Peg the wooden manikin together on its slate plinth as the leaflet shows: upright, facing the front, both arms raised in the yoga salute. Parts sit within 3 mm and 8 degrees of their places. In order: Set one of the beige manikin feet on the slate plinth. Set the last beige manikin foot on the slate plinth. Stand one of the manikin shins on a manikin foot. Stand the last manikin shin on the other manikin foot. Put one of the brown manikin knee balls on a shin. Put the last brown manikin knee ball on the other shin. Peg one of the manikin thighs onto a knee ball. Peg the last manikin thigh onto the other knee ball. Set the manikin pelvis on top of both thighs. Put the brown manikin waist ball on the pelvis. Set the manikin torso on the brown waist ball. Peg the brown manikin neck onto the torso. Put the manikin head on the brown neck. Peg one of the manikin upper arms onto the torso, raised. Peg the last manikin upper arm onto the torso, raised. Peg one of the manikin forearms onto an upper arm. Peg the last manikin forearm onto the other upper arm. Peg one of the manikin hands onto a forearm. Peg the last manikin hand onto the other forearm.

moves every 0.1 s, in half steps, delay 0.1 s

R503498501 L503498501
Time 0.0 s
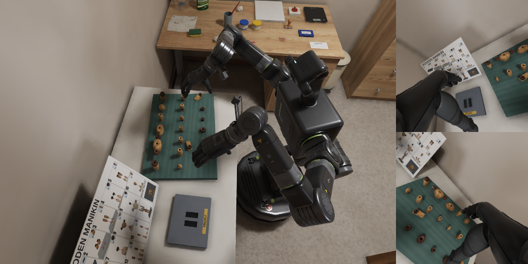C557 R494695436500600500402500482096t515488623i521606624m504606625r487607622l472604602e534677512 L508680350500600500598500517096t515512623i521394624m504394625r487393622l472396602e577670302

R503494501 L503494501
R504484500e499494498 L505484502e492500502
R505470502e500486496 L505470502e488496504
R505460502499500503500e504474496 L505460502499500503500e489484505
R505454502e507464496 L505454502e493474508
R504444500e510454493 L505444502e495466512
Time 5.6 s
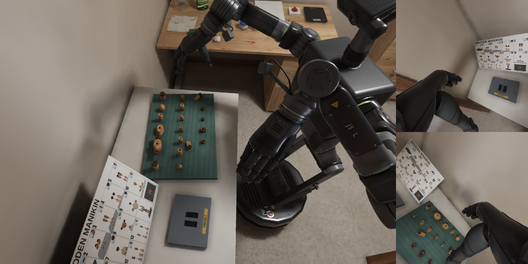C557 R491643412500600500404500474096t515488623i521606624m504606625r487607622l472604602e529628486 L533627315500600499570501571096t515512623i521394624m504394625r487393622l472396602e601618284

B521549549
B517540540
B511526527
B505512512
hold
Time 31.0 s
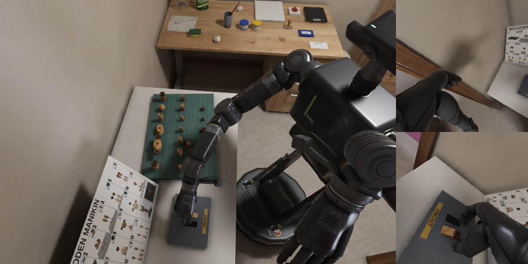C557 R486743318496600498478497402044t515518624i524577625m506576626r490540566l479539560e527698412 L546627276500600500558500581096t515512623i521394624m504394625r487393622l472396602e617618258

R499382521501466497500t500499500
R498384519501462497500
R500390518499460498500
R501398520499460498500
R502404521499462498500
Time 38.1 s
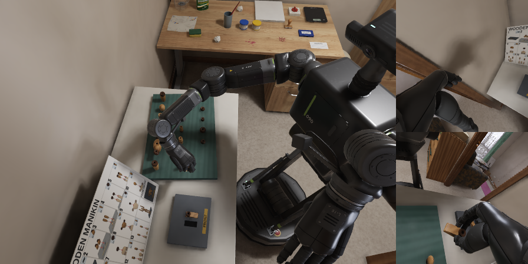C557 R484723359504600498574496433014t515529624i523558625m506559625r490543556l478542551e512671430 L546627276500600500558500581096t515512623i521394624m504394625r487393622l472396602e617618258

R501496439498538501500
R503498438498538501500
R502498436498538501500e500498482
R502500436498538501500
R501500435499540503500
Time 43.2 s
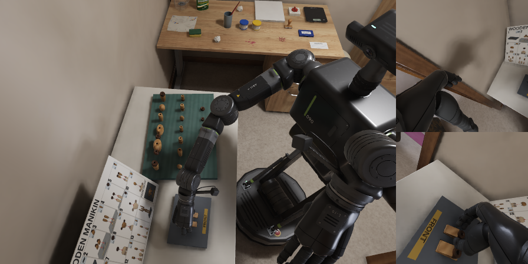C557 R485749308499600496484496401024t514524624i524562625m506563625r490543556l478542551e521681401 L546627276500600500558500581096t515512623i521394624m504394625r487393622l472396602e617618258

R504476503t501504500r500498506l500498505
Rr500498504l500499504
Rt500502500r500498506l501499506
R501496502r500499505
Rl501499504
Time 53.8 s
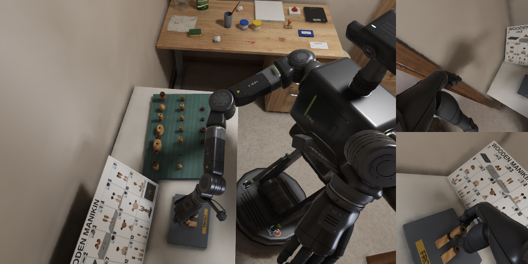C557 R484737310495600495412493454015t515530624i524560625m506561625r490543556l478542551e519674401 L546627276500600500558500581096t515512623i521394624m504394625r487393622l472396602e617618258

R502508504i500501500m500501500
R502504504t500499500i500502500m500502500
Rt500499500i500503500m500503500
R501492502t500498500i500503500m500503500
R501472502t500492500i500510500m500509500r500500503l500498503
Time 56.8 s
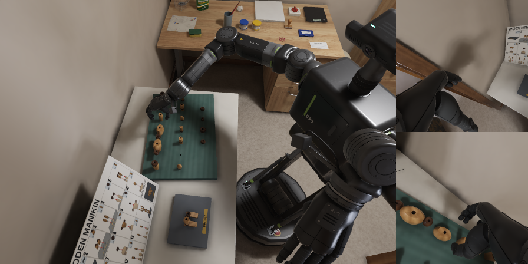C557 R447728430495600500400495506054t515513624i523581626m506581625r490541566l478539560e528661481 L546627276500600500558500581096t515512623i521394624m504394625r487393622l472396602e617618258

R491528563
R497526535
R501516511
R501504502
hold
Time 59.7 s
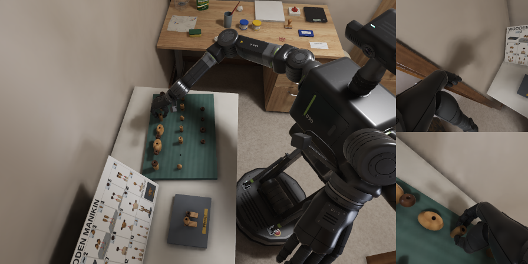C557 R445744442495600500400495506016t515530624i524560625m507561625r490540561l479539555e531665484 L546627276500600500558500581096t515512623i521394624m504394625r487393622l472396602e617618258

Ri498492497r500501497l500500498
hold
hold
R502482499r499501498l500501499
R501462497
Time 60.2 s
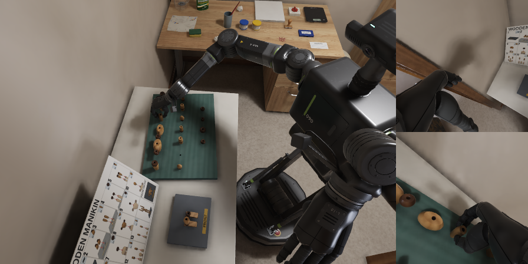C557 R445744442495600500400495506016t515530624i524560625m507561625r490541558l479540552e531665484 L546627276500600500558500581096t515512623i521394624m504394625r487393622l472396602e617618258

R500438491e502474508
R496424479r500501499l500501499
R487420453
R479426428
R479442405
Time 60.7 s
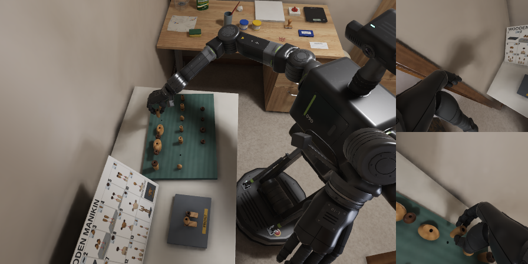C557 R443728435495600500400495506016t515530624i524560625m507561625r490542556l478541551e530661484 L546627277500600500558500581096t515512623i521394624m504394625r487393622l472396602e617618258

R486454397
R497466392500498500500
R504470388e460490433
R511476389501498502500e462494429
R516480389e465494426
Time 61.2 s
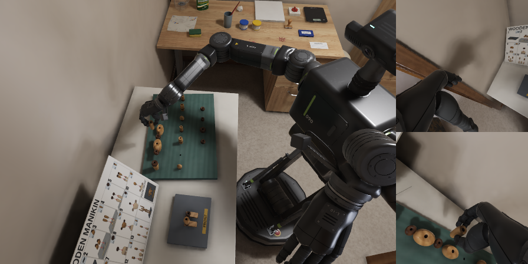C557 R441718409495600500400495505016t515530624i524560625m507561625r490543556l478541551e520660469 L546627276500600500558500581096t515512623i521394624m504394625r487393622l472396602e617618258

R521488391
R526492391500498500500
R532494390
R538498393
R545502397e486506422
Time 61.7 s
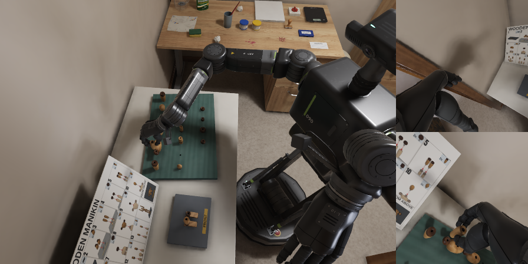C557 R447716381495600501400495504016t515530624i524560625m507561625r490543556l478541551e513660451 L546627276500600500558500582096t515512623i521394624m504394625r487393622l472396602e617618258

R549506402500498500500e489504425
R553508402e493506423
R557514404e497510423
R562514404e502510423
R562516409500498500500
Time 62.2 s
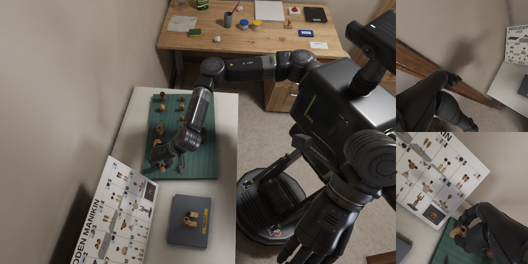C557 R459719355495600501400495503016t515530624i524560625m507561625r490543556l478541551e511661432 L546627276500600500558500581096t515512623i521394624m504394625r487393622l472396602e617618258

R564518410
R565520411
R565524411e520516416
R562526415e525516416
R559530421e529518420
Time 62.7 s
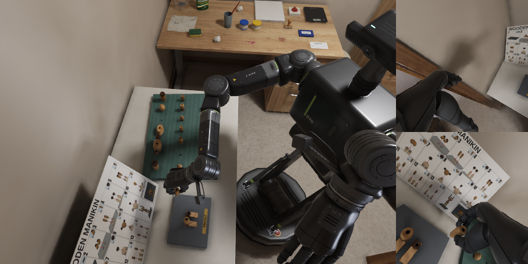C557 R475725331495600501400495502016t515530624i524560625m507561625r490543556l478541551e514666411 L546627276500600500558500581096t515512623i521394624m504394625r487393622l472396602e617618258

R550532435e530522431
R534530456e525520452
R520526477t503517495m499493498e517514467
R507516492e510512488
Re504506496
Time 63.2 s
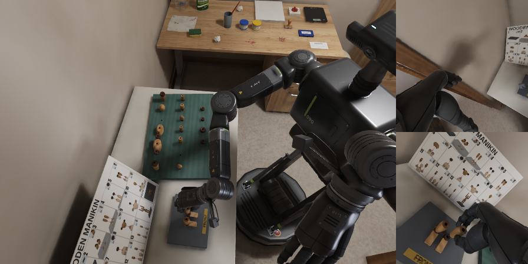C557 R485732318495600501400495502016t515530624i524560625m506561625r490543556l478541551e520670396 L546627276500600500558500581096t515512623i521394624m504394625r487393622l472396602e617618258

hold
hold
hold
hold
hold
R501498506
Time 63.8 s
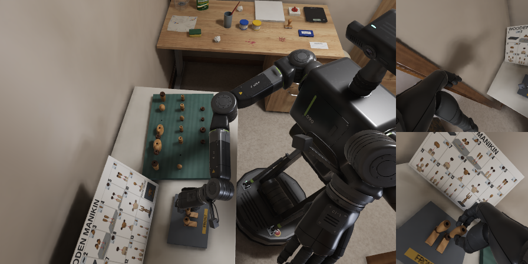C557 R485733318495600501400495502016t516530624i524560625m506561625r490543556l478541551e520671396 L546627276500600500558500581096t515512623i521394624m504394625r487393622l472396602e617618258

hold
hold
hold
R499504503
R500512504
R500514504
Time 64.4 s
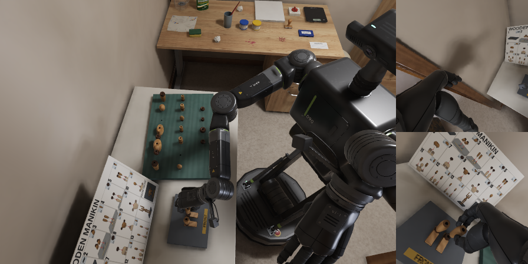C557 R485733319495600501400495502016t516530624i524560625m506561625r490543556l478541551e520671396 L546627276500600500558500581096t515512623i521394624m504394625r487393622l472396602e617618258

R500510504498500501500
R499510503
R501512502t501516495i498491497
R501508502
hold
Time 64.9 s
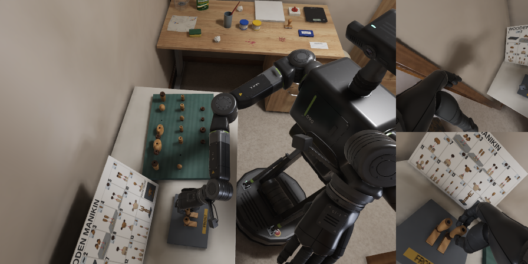C557 R484737319494600500400494502016t515530624i524560625m506561625r490543556l478541551e521673396 L546627276500600500558500581096t515512623i521394624m504394625r487393622l472396602e617618258

hold
R502502504t501512497i499493498m500495498
R502508504t500504499i500498499m500498499
R502508504t500499500i500501500m500501500
R501504502t500499500m500501500
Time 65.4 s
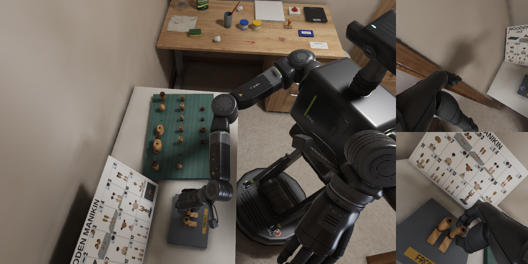C557 R484738319494600500400494502017t515530624i524561625m506561626r490543556l478541551e521674396 L546627276500600500558500581096t515512623i521394624m504394625r487393622l472396602e617618258

Rt500499500i500502500m500502500
R501494502t500498500i500502500m500502500
R502476504t500494500i500507500m500507500r500499501l500499501
R501454506t500489500i500512500m500512500r500497503l501498503
R500432522500502500500t500488500i500514500m500514500r500498506l501499505e479462522
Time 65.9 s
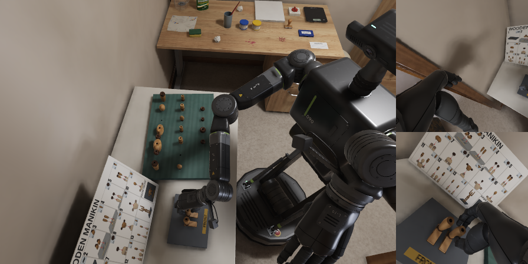C557 R484738319494600500400494502025t515526624i524565625m506565626r490542556l478541551e521674396 L546627276500600500558500581096t515512623i521394624m504394625r487393622l472396602e617618258

R501420542500506500500t500493500l500499503e472456539
R500428572500512500500t500497500r500500503l500500502e469462558
R502446593500516500500r500500502l500500502e471476575
R503468608501518497500r500500502e474486587
R504484610501520497500r500500502e480494586
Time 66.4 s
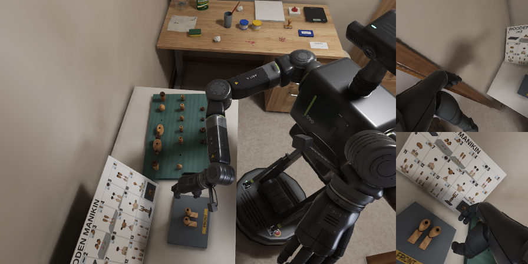C557 R484722331494600500401494509049t515515624i524579625m506579626r490540563l478539556e514665408 L546627276500600500558500581096t515512623i521394624m504394625r487393622l472396602e617618258

R507502613501524497500r500500502l500500502e487502585
R512514613500524500500r500500502
R515524611502526499500
R516530608501526497500l501500501
R517534606501526497500
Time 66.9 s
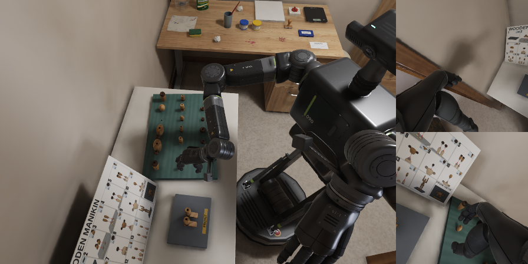C557 R487722359495600501404495528049t515515624i524579625m506579626r490540566l478539559e511666430 L546627276500600500558500581096t515512623i521394624m504394625r487393622l472396602e617618258

R522536605500524500500e511514575
R527536603500522500500
R532536603501522497500
R532536600501520497500
R535534597500516500500
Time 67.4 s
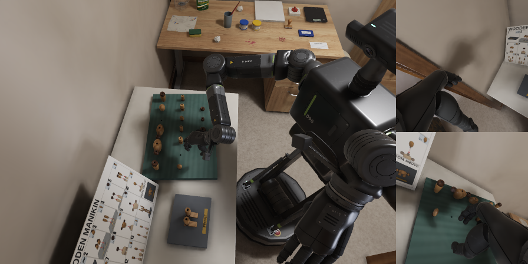C557 R492732385496600502412496548049t515515624i524579625m506579626r490540566l479539559e515671450 L546627276500600500558500581096t515512623i521394624m504394625r487393622l472396602e617618258

R534536590500512500500
R529534575e525502559
R521532555e518498540
R513526531
R507514514
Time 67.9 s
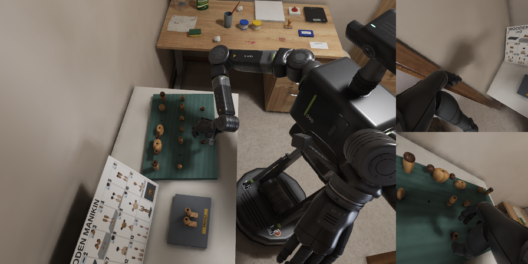C557 R500741406496600502417496555049t515515624i524579625m506579626r490540566l479539559e521673466 L546627276500600500558500581096t515512623i521394624m504394625r487393622l472396602e617618258

hold
R500498500500502500500
hold
hold
R502510499t500506500i500494500m500494500
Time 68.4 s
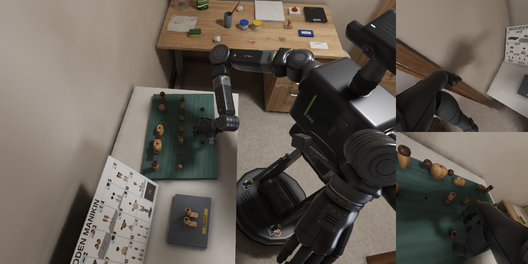C557 R500743407497600502417496556049t515515624i524579625m506579626r490540566l479539559e522673468 L546627276500600500558500581096t515512623i521394624m504394625r487393622l472396602e617618258

R502524499t500511500i500489500m500488500
R504532498t500512500i500488500m500487500
R502530499t500510500i500487500m500487499
R502522499500498500500t500510500i500494500m500494499
R503516501t500503500i500494500m500495500
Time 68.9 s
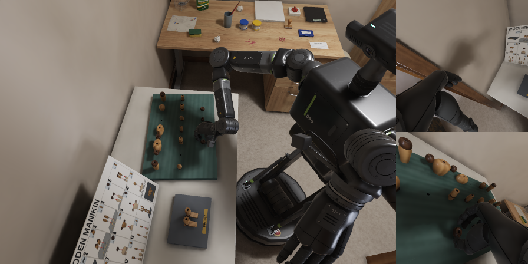C557 R500748407497600502417496556023t515527624i524565626m506565626r490540566l479539559e522676466 L546627276500600500558500581096t515512623i521394624m504394625r487393622l472396602e617618258

R503508501i499498499m500498499
Rt501507497i499494498m500495498r500500498l500500499
Rt502514495i498492497m500492496r500500497l500500497
Rt502516495i499491497m500491496r500500497
Rm500491497r500500497l501501497
Rr500500497
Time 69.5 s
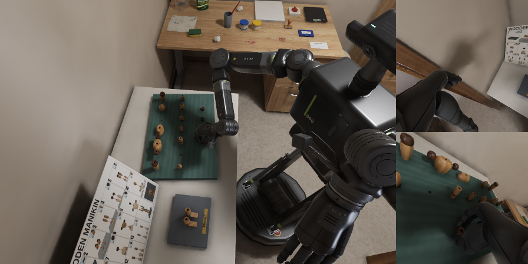C557 R500750407497600502417496555017t515530624i524561625m506562625r490540563l479539557e522677466 L546627276500600500558500581096t515512623i521394624m504394625r487393622l472396602e617618258

Rr500500497l501501498
Ri498492498r500500497l500500498
hold
Rr500501497l500500498
hold
R501494502
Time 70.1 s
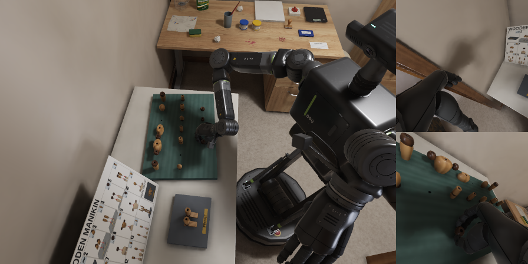C557 R500750407497600502417496555017t515529624i524561625m506562625r490540558l479540553e522677466 L546627276500600500558500581096t515512623i521394624m504394625r487393622l472396602e617618258

R501478502r500501499l500501499
R500456491t502513497i498493498m499493497
R499440476500494500500t502511497i499495498m500494497r499501499l500501499
R499436449500488500500r499502499e478478466
R495442420500482500500t501511497m500495498e469478442
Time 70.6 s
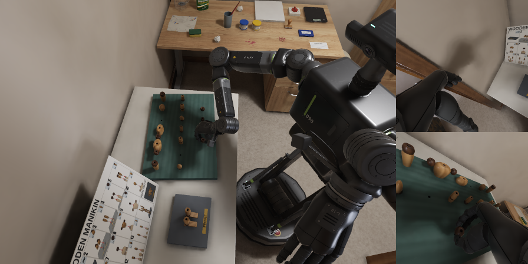C557 R500743405497600502416496554017t515529624i524561625m506561625r490542556l478542551e521675466 L546627276500600500558500581096t515512623i521394624m504394625r487393622l472396602e617618258

R494450398500476500500t500511497
R492458390502472499500
R492462390500468500500
R491466388500466500500
R491468388498464501500t500512497m500494498e484482423
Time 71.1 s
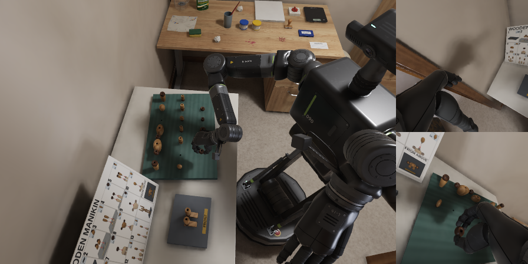C557 R498731380497600502406496535017t516529624i524561625m506562625r490543556l478542551e514671448 L546627276500600500558500581096t515512623i521394624m504394625r487393622l472396602e617618258

R491472388498464501500t500511497m500495498e487480421
R486478388498462501500t500513496i498494498m500494497e492482426
R481486386498462501500t501515496i498493498m500493497e498490425
R477490388498464501500t501516495i498492498m500492497e502492428
R473492388498466501500e505492426
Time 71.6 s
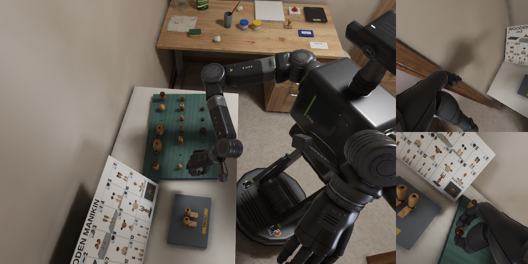C557 R494726351497600501400497503017t515529624i524561625m506562625r490543556l478542551e511667428 L546627276500600500558500581096t515512623i521394624m504394625r487393622l472396602e617618258

R471494389498466501500e509492424
R469494390498468501500
R472494395498472501500
R473500402498478501500
R478506421496484502500
